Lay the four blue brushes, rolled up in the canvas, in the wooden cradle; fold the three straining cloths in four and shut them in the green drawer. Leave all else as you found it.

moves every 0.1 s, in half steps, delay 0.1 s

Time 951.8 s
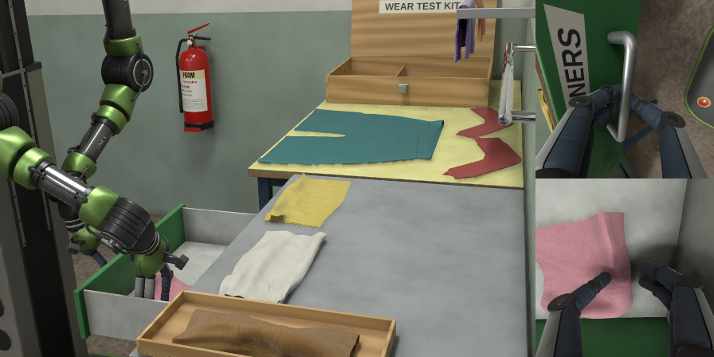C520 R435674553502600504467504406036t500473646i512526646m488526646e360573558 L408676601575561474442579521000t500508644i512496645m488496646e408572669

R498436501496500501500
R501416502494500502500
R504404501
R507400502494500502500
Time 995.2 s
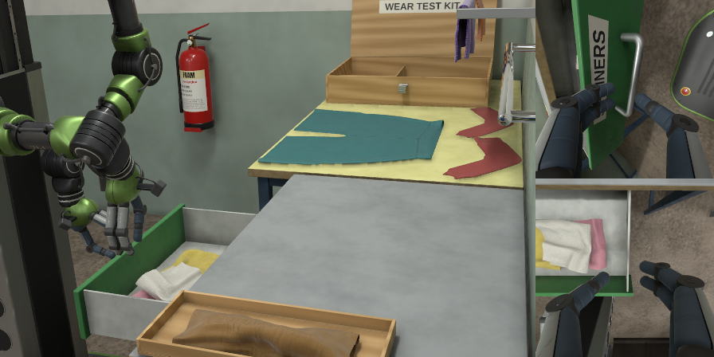C520 R429630537500600500475500403040t500471646i512528647m488528647e352571565 L402666604568570477434571523027t500523645i512478646m488479646e412571677

L517544488495502487500
L524536490497500491500
L523526492498500494500
L519518493499500496500
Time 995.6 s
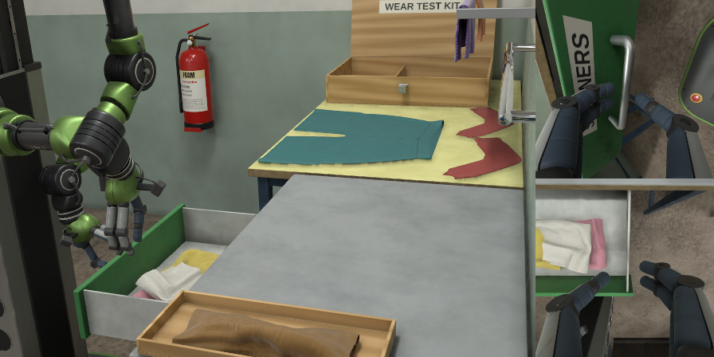C520 R429630536500600500475500403040t500471646i512528647m488528647e352571565 L404673602573563475440577521027t500523645i512478646m488479646e409572671

L511510496
L506504500499500498500
hold
hold
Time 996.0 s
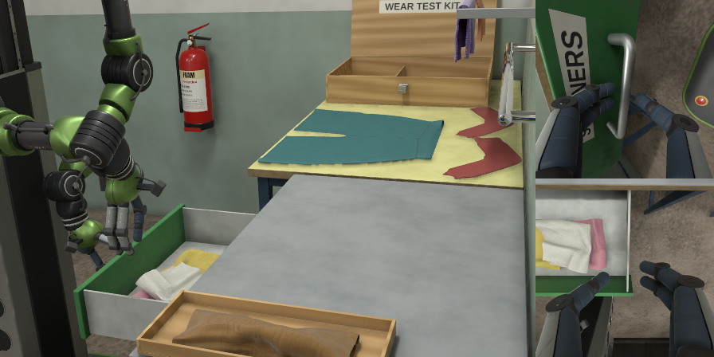C520 R429630536500600500475500403040t500471646i512528647m488528647e352571565 L407676601574562475442579521027t500523645i512478646m488479646e408572669

hold
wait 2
Lt500496500i500505500m500505500
hold
Lt500496500i500505500m500505500
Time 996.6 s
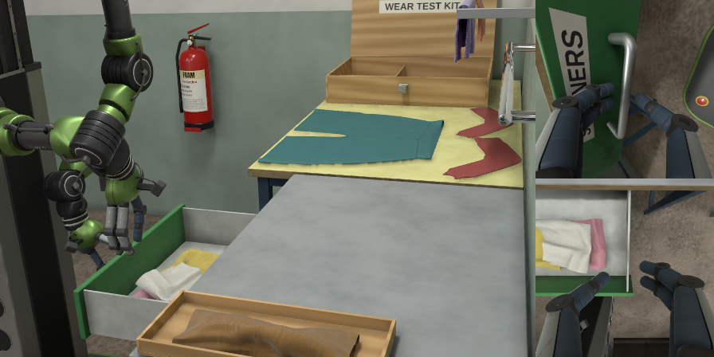C520 R429630536500600500475500403040t500471646i512528647m488528647e352571565 L407676601574562474442579521023t500521645i512481647m488481647e408572669

Lt500496500i500505500m500505500
Lt500496500i500505500m500505500
Lt500496500i500505500m500505500
Lt500496500i500505500m500505500
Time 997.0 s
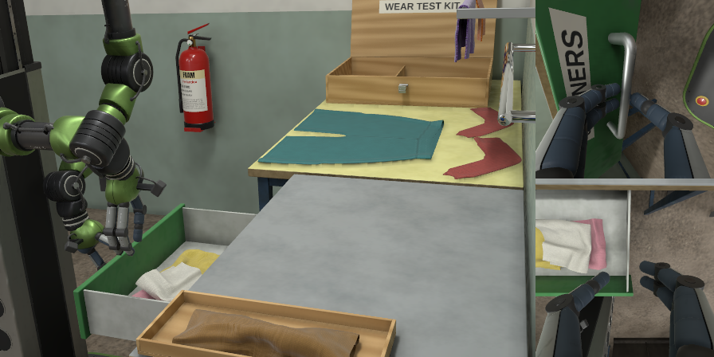C520 R429630536500600500475500403040t500471646i512528647m488528647e352571565 L407676601574562474442579521012t500516645i512486647m488487647e408572669

Lt500496500i500505500m500505500
Lt500496500i500505500m500505500
Lt500501500i500501499m500501499
Lt500493497i500506497m500507497
Lt500485492i500512494m500512494
Lt500479489i500517492m500517492
